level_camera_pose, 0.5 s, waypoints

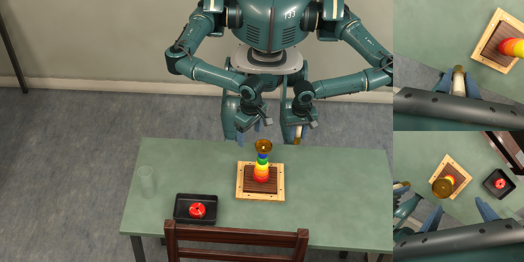R 134 1206 1144, 0 100 0, -68 0 -74, 77. L 322 1325 1250, 1 100 -2, -99 1 -10, 28. Base. Camera 1464, -2 72 70, 100 3 0
R534801536500600500432500426077 L581831563501600498401501490028 B500500500

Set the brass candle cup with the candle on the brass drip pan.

R494802532500600500413500450077 L563804553501600499416500446019
